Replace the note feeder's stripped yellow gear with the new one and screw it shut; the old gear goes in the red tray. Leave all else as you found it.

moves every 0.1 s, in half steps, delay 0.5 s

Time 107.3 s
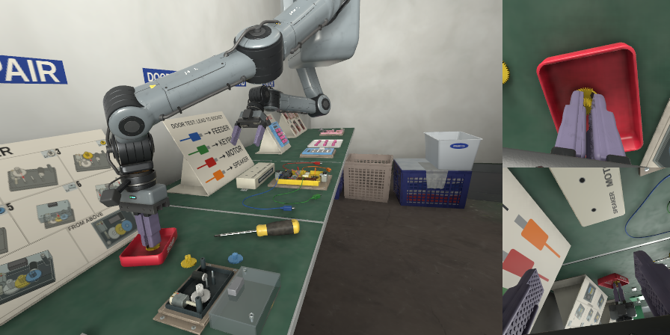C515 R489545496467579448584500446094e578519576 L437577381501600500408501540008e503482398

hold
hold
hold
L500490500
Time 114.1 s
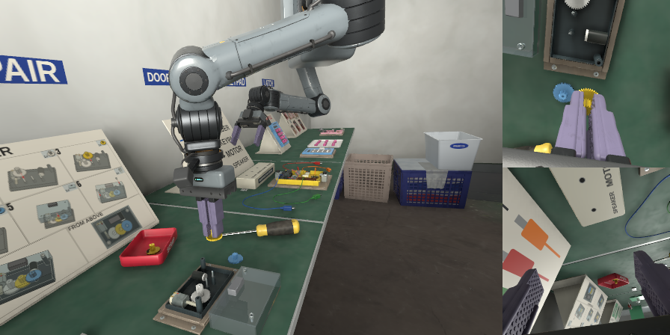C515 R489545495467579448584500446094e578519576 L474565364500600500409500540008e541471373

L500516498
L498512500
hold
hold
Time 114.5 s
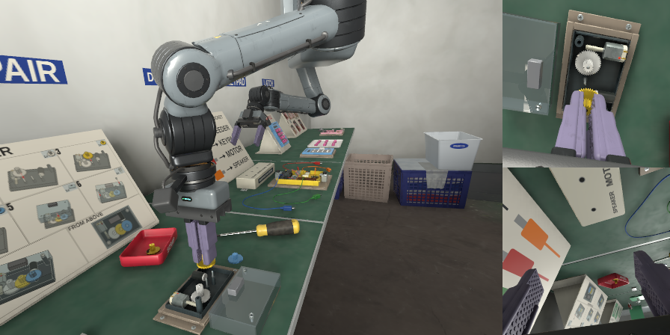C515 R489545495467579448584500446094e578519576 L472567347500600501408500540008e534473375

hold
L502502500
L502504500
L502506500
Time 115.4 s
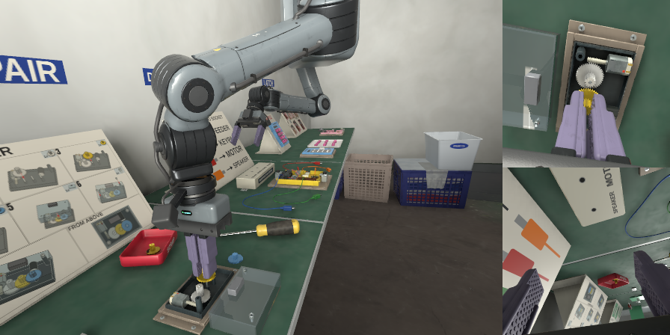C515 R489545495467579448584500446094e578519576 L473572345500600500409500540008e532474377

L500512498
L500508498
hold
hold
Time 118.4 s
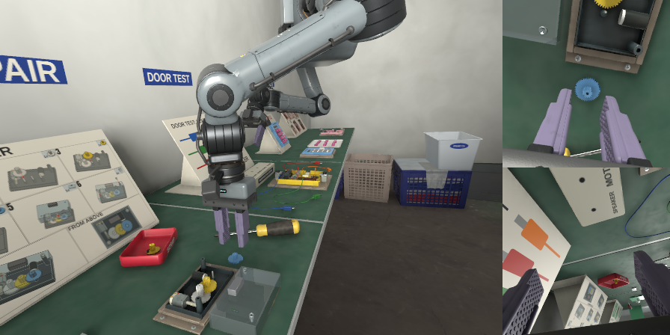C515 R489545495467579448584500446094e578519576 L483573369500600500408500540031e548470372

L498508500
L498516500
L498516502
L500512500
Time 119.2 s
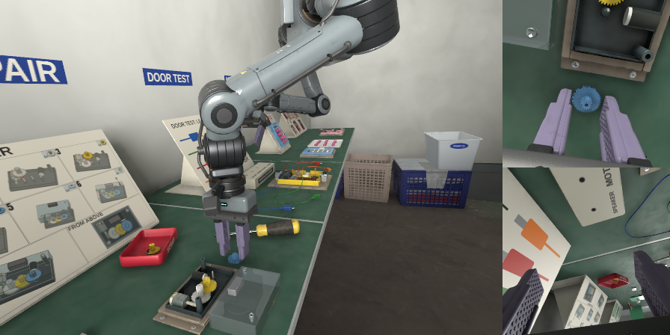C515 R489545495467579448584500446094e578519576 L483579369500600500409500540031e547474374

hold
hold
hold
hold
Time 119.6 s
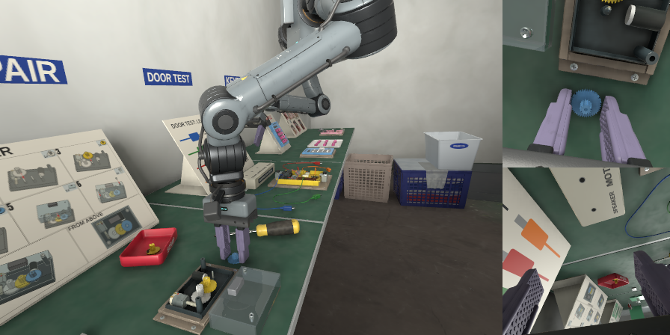C515 R489545495467579448584500446094e578519576 L483581370500600500409500540031e547475374

hold
hold
hold
L500486500
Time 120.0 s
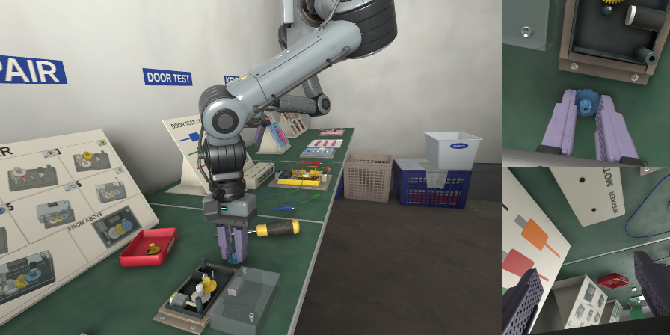C515 R489545495467579448584500446094e578519576 L483581370500600500408500540016e547475374

L500470500e509486492
L500450498e510474488
L499440496
L490452480
L482474461
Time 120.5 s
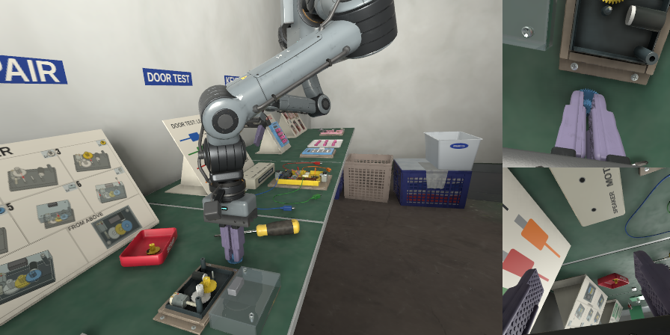C515 R489545495467579448584500446094e578519576 L483581370500600500408500540008e547475374

L472486440
L468494429
L471504434
L478512449
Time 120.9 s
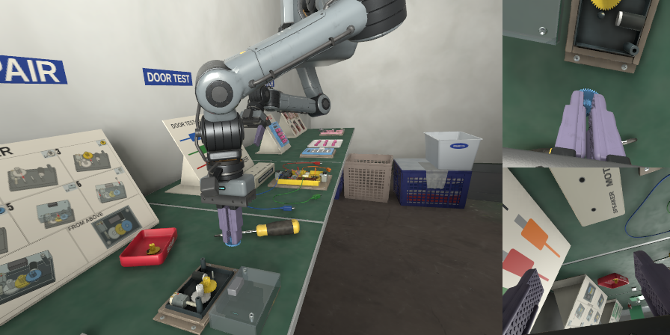C515 R489545495467579448584500446094e578518576 L482570369500600500408500540008e549469371

L489516474
L497518493
L502516500
L502512500
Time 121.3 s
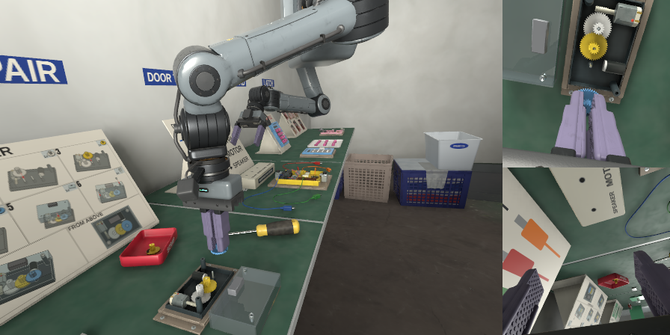C515 R489545495467579448584500446094e578518576 L477567355500600501408500539008e543470372

L500506500
hold
hold
hold
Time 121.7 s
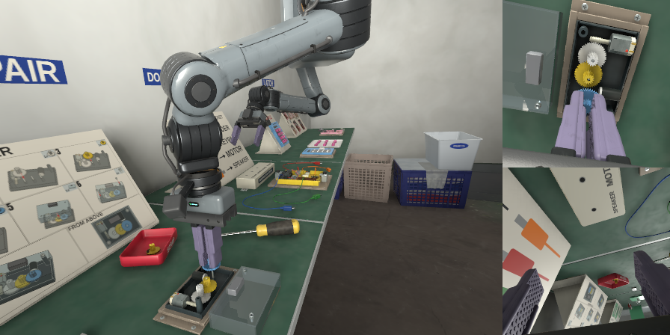C515 R489545495467579448584500446094e578518576 L474571350500600500408500540008e537473375

L500502498
L502504498
L502506498
L500508498
L498510500
L500512500
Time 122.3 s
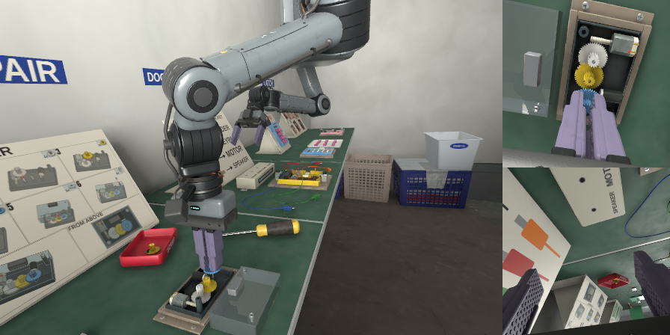C515 R489545495467579448584500446094e578518576 L475572350500600500408500540008e537474375

L500514500
L500514500
hold
hold
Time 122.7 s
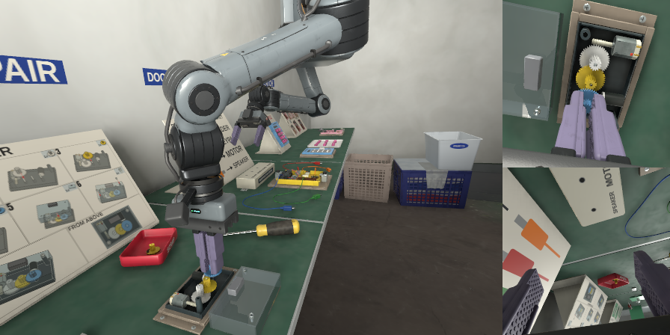C515 R489545495467579448584500446094e578518576 L475573350500600500408500540008e536475376

hold
hold
L500502500500500500513
hold
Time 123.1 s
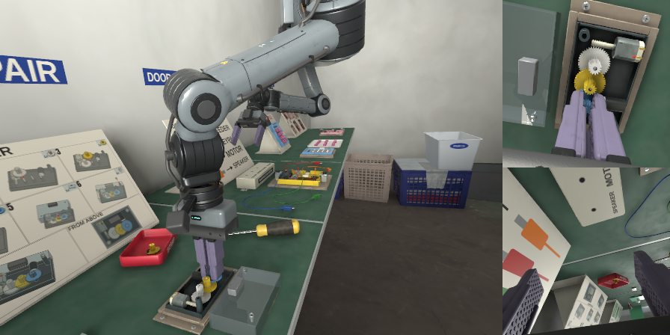C515 R489545495467579448584500446094e578518576 L475576350500600500408500540008e535476377

hold
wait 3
L500488500
L500468500
L507462493500502500512
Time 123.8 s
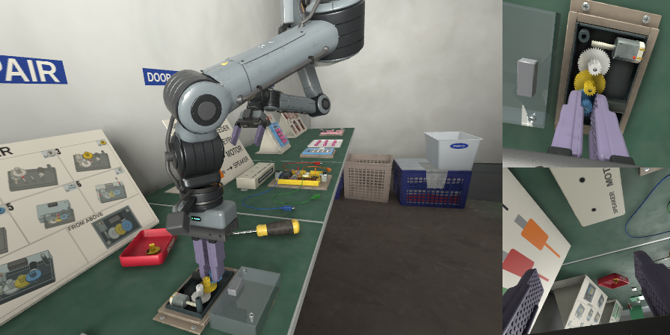C515 R489545495467579448584500446094e578518576 L475576350500600500408500540020e535476377

L517470483
L529482472
L540488464
L540494462
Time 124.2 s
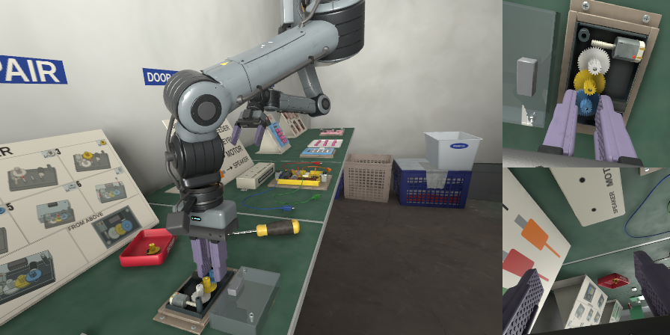C515 R489545496467579448584500446094e578518576 L475575350500600500408500539021e536476376

L532500467
L521510480
L509520492
L502522502
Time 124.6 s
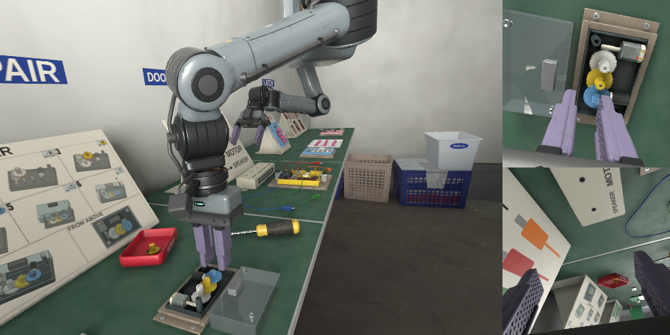C515 R489545495467579448584500446094e578518576 L478569346500600500408500540030e540471373

hold
hold
hold
L500510498
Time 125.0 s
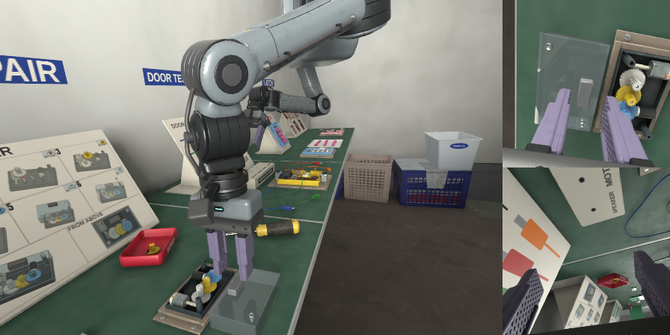C515 R489545495467579448584500446094e578518576 L485569339500600500408500540033e543468372

L499518496
L500518498
L498510498
L500506498
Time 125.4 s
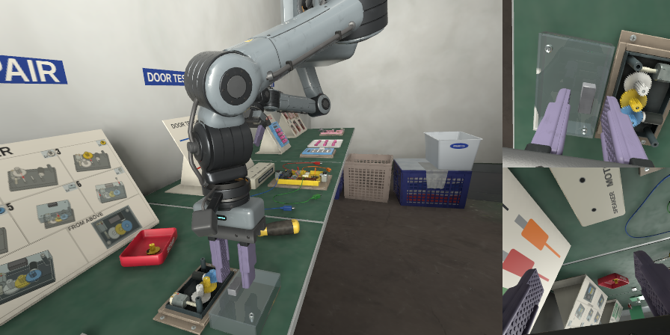C515 R489545495467579448584500446094e578518576 L486572340500600500408500540033e542470372

L500502500
hold
L500500500500498500466
hold
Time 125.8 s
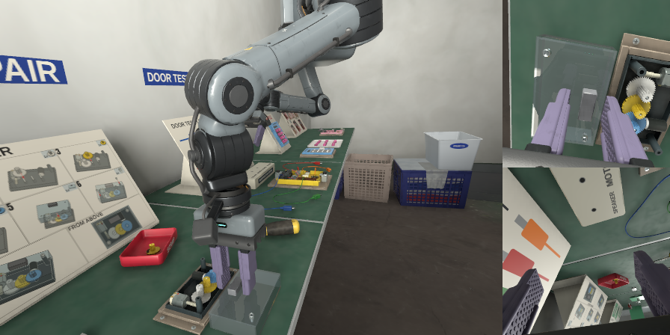C515 R489545496467579448584500446094e578518576 L485575339500600500408500540033e541472373

L500500500500500500500
hold
hold
hold
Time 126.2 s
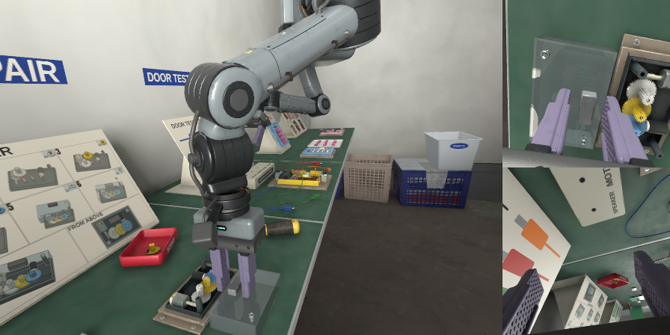C515 R489545495467579448584500446094e578518576 L485575339500600500408500540033e540472374

hold
hold
hold
hold
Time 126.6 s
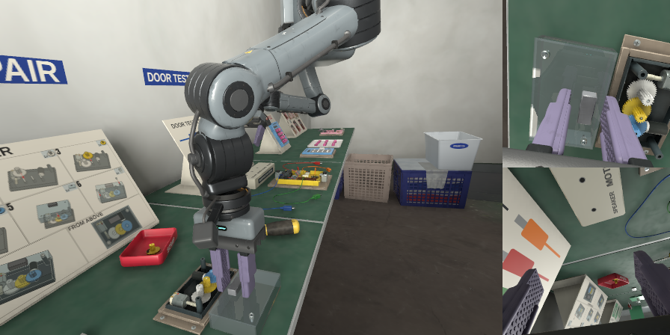C515 R489545495467579448584500446094e578518576 L485575339500600500408500540025e540472374

L500484500
L500464500
L500442498
L496432501
L481448510
L459472520
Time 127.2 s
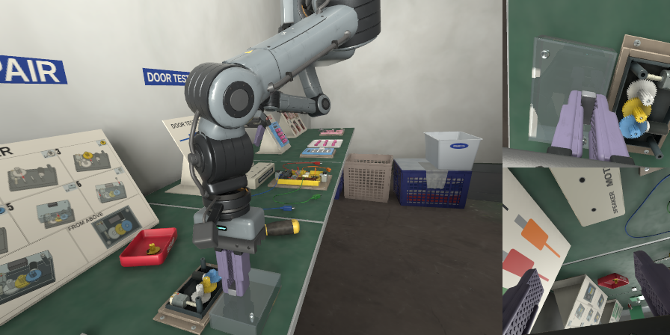C515 R489545495467579448584500446094e578518576 L485575339500600500408500540012e540472374

L435490533
L424500537
L431508531
L449516522
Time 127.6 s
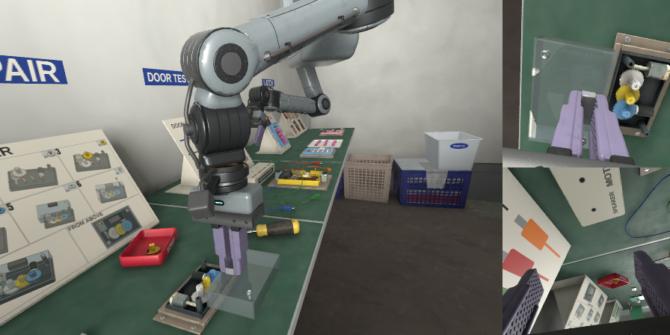C515 R489545495467579448584500446094e578518576 L485564339500600500408500540012e544465370

L474530511
L493540503
L500538500
L500528500
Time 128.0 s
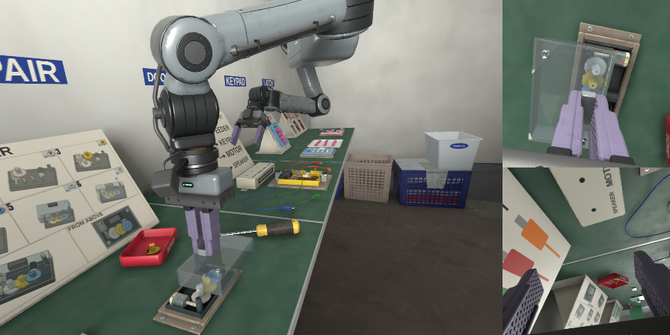C515 R489545496467579448584500446094e578519576 L472560345500600500408500540012e535469373

L500514500
hold
hold
hold
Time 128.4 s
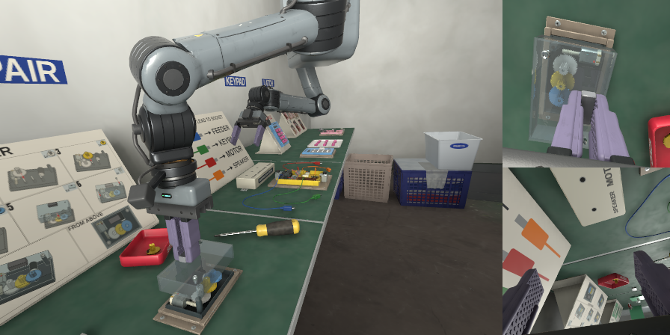C515 R489545495467579448584500446094e578519576 L465566348500600500408500540012e527473378

hold
L500506500
L500512500
L498514500
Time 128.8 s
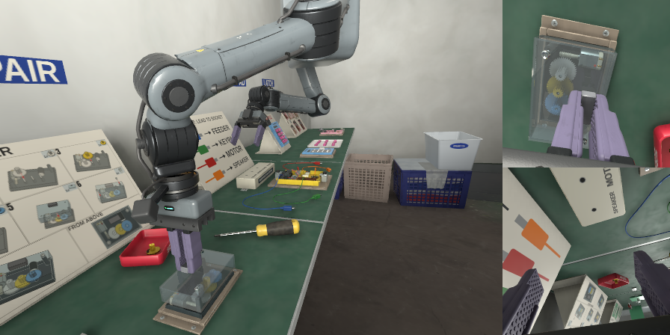C515 R489545496467579448584500446094e578518576 L465570348500600500408500540012e526475379

L498510500
L498506500
L500504500
L500504500
hold
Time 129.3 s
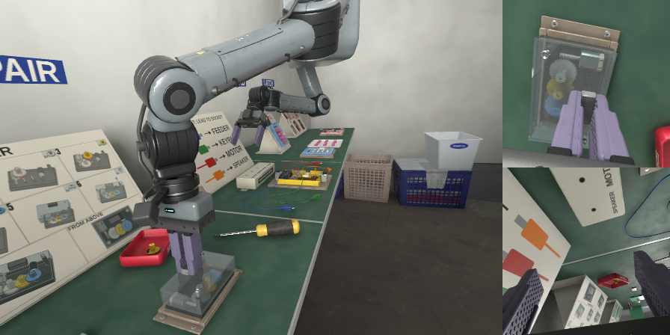C515 R489545495467579448584500446094e578518576 L466572348500600500408500540012e525475380

hold
L500504500500500500513
hold
hold
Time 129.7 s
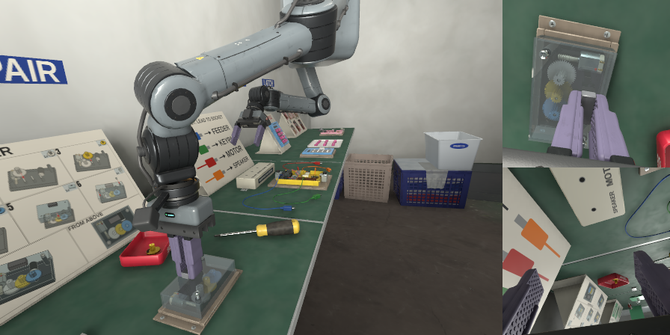C515 R489545495467579448584500446094e578518576 L465573348500600500408500540012e525476380

hold
hold
hold
L502492500
L502472500
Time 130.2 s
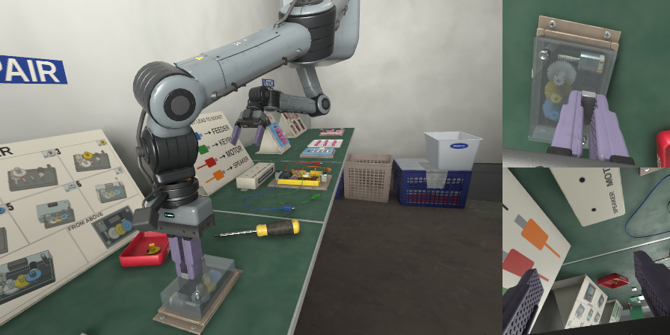C515 R489545495467579448584500446094e578518576 L465573348501600500408500540013e524476380

L507468505502494502530
L521480512507484505500
L537492523512472508500
L549492531516462511500e589492473
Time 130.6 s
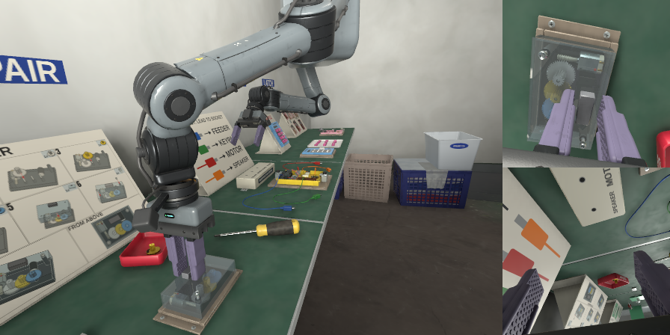C515 R489545495467579448584500446094e578518576 L465573348500600500408500540025e524476380

L551488533516460511500e592476472
L548488529516462511500e582450470
L542490527516464509500e566426471
L535492524514472508500e542426476
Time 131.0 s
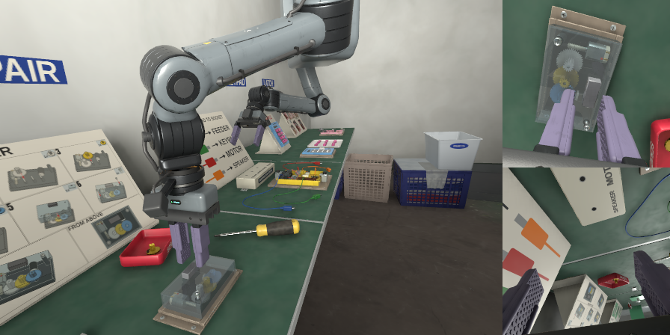C515 R488545495467579448584500446094e578518576 L468568350497600503405497532026e530474377

L528494519509478506500e523424481
L523494512507478507500e501406484
L521494516510480508500
L525496526512478508500
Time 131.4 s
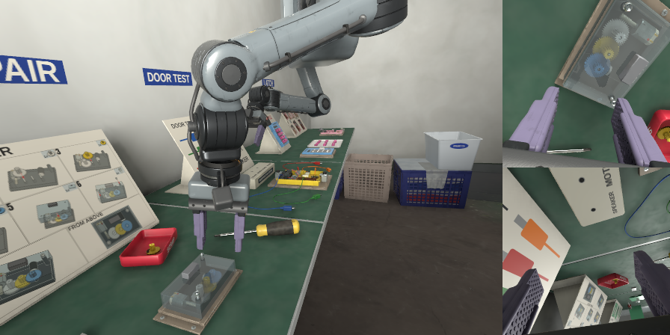C515 R489545495467579448584500446094e578518576 L479566357487598513401487502055e549468371

L532496531514474508500
L537494525514470510500
L544496526516464509500
L544498530516460511500
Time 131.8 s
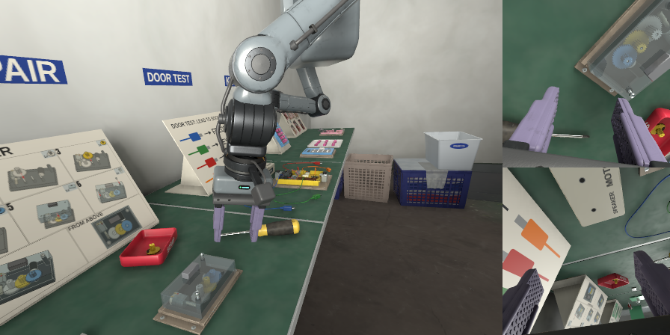C515 R489545496467579448584500446094e578519576 L485564361479596516403482482055e554450366

L543500535517458513500
L544502537519456513500
L543502535519458513500
L541504535519458513500
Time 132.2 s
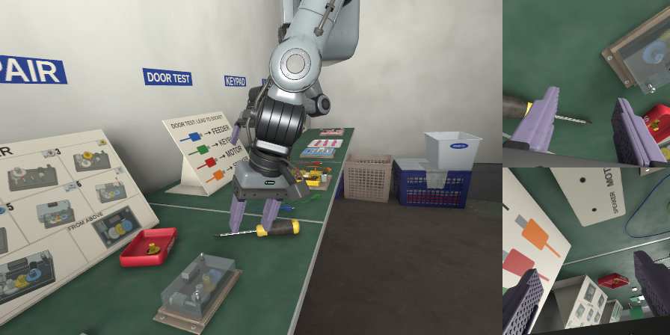C515 R489545496467579448584500446094e578519576 L493563367470593521410480461055e547431366

L540508537519458513500
L540512537519458513500
L539512535516458511500
L539512535516456511500
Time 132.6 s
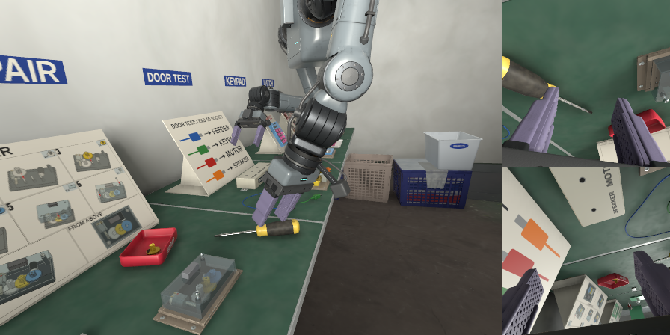C515 R489545495467579448584500446094e578519576 L503563375455587520430480431055e549428366

L539512535519456513500
L539512535517460513500
L534510530514466510500
L525508522512474508500
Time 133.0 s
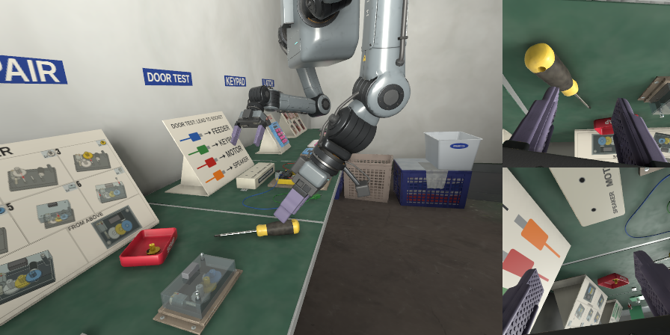C515 R489545495467579448584500446094e578519576 L512565383441580515458486410055e553434366

L512504510505484505500
hold
L498500500500500500500
hold
